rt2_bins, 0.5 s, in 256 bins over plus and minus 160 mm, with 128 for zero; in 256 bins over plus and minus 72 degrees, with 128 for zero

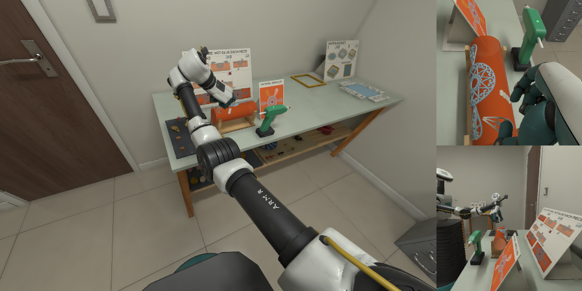R 696 -260 156, 37 -12 -92, -41 -91 -5, 16, tips 17 24 106, 18 67 106, 6 43 73, -10 40 65, -22 39 59. Base. Camera 165 -31 506, 62 -27 -74, -34 -94 6

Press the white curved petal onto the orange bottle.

0 129 130 122 128 129 128 197 128 128 128 128 130 128 128 128 128 128 128 128 128 128 128 128 128 128
